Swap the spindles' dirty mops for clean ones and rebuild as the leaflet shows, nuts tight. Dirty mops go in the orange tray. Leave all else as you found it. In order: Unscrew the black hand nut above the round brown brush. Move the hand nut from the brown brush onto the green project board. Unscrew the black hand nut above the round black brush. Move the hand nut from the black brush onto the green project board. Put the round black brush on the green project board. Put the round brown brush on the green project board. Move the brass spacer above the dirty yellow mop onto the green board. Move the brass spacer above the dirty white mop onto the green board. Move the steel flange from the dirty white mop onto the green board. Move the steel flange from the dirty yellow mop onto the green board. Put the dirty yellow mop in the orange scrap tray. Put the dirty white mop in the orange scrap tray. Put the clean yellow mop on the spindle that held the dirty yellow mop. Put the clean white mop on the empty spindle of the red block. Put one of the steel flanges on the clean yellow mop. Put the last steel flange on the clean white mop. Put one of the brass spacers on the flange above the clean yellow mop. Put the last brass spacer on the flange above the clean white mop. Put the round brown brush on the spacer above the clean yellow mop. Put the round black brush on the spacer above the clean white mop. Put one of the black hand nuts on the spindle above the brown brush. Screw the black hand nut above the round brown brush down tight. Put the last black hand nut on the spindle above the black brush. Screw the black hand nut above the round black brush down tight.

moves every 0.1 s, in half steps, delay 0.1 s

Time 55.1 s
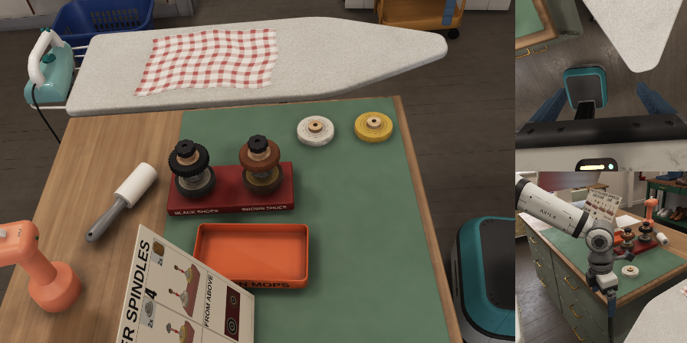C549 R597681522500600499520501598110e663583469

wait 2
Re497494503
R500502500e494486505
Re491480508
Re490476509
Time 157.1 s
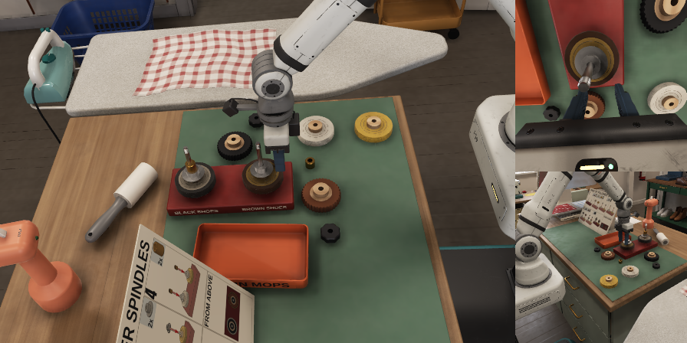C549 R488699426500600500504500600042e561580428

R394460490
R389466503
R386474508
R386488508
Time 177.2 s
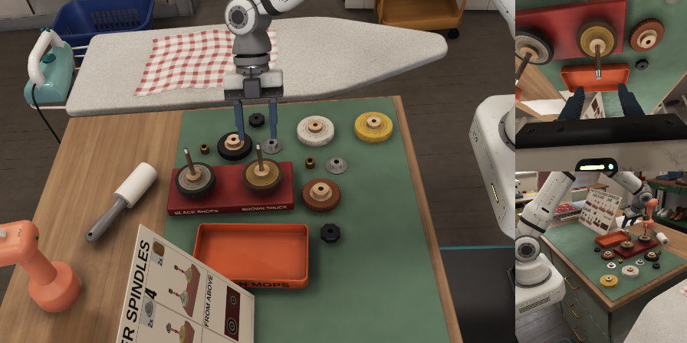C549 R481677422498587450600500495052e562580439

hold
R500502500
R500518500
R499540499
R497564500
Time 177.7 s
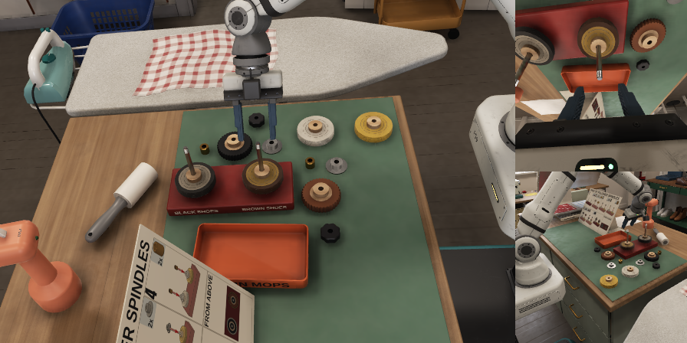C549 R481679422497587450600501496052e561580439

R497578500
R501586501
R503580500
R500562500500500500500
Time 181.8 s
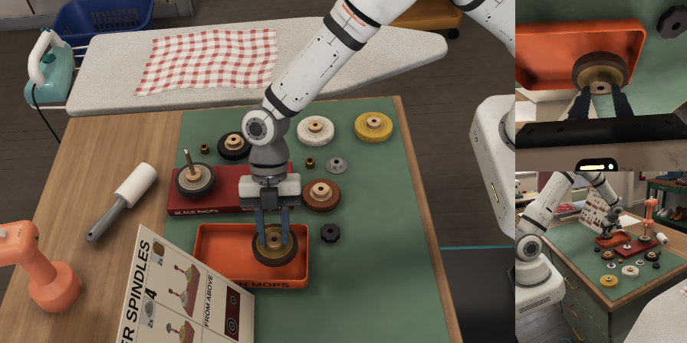C549 R486703377498587450600500496033e553588418

hold
hold
R500498500
hold
R500498500
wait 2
R501518501
R504536502
R503544500
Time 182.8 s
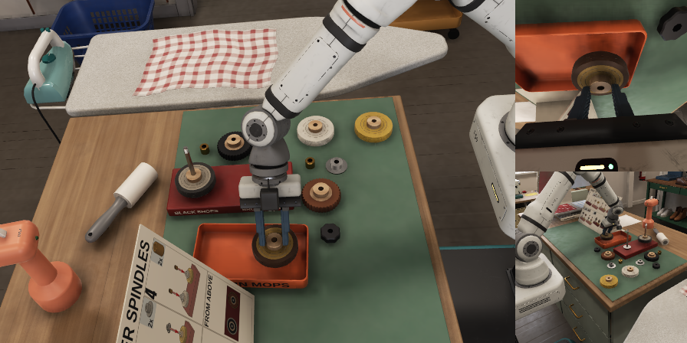C549 R486705378498587450600500496033e553588418

R501540501
R500534500
R500526500
R500514500
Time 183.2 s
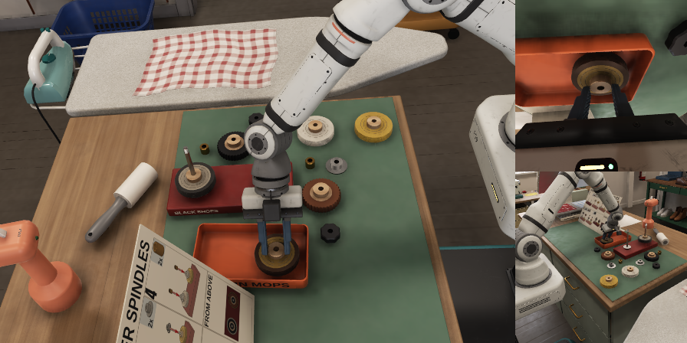C549 R486713378498587450600500496033e549593417

hold
hold
R500500500500500500519
hold
R500498500
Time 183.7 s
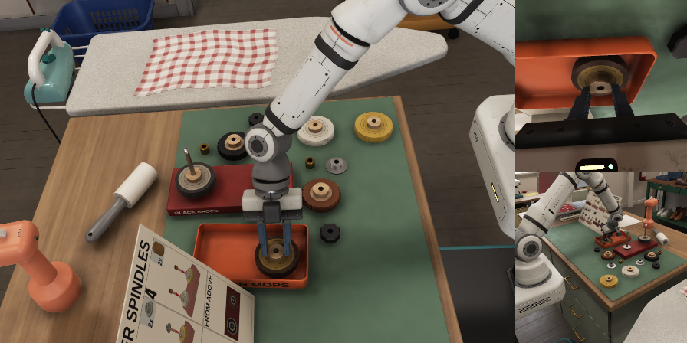C549 R486714378498587450600500496033e548594417

R500494500
R501474501
R497450505
R481430520500504500500
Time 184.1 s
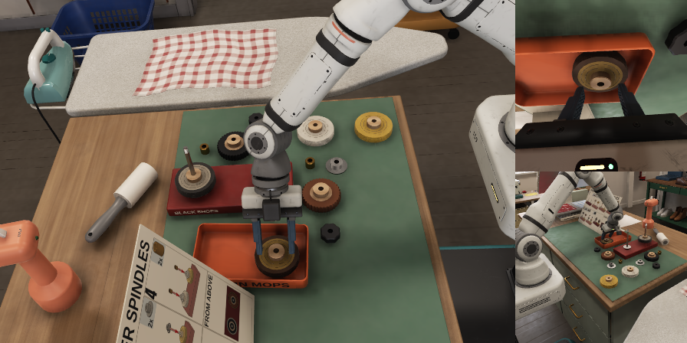C549 R486710378498587450600500495052e549592417

R460424539500510500500
R445430555500514500500
R437438562500514500500
R434442564500516500500
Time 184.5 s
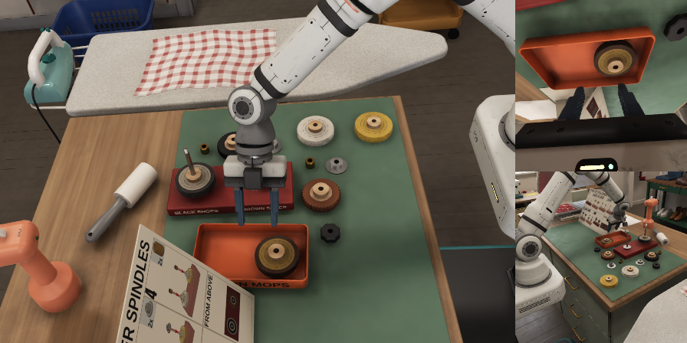C549 R477696387494587450599500488052e553587422

R433442566500516500500
R434442567500516500500
R434444567500516500500
R431450570500514500500
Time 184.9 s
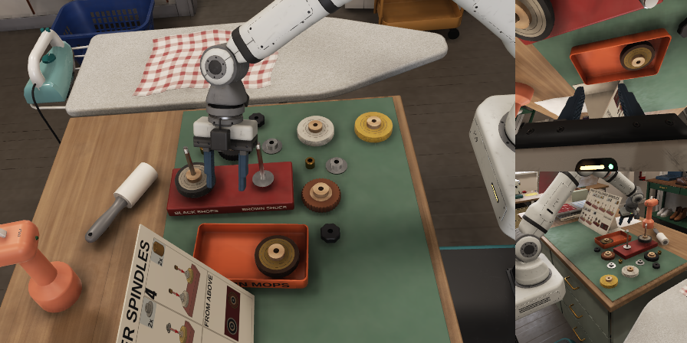C549 R463683400489587451597500477052e552588428

R429462574500512500500
R431480578501508501500
R436494576
R450502561
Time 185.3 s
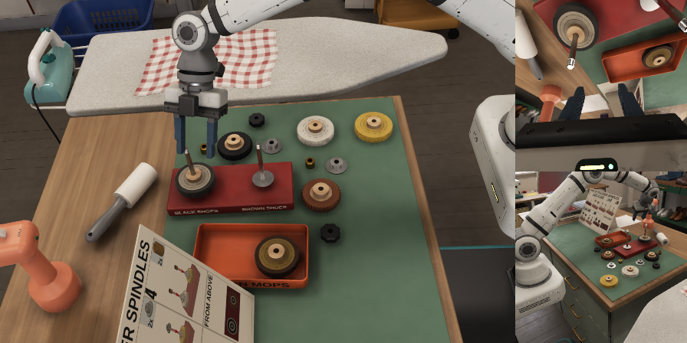C549 R449677416485587452595500470052e546595435

R467502541500500500500
R483500518
R495500507
hold
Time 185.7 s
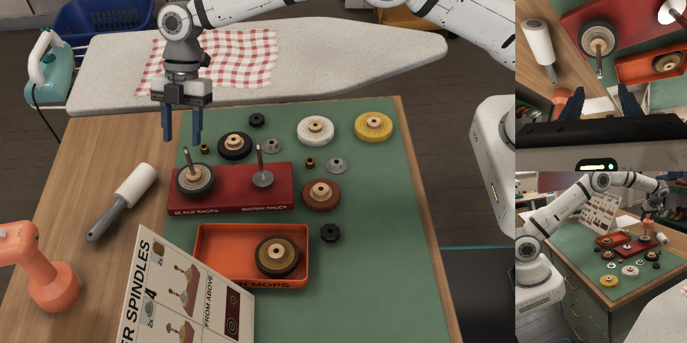C549 R442677424485587452595500470052e541604440

hold
R500518497
R499540496
R499566499
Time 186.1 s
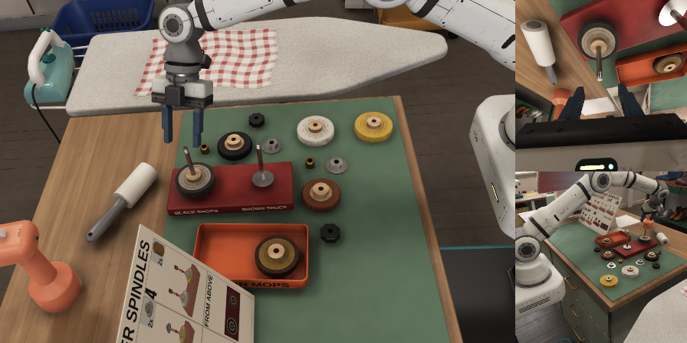C549 R443680423485587452595500470052e541604440

R500580500
R500586500
R500582500
R500564500
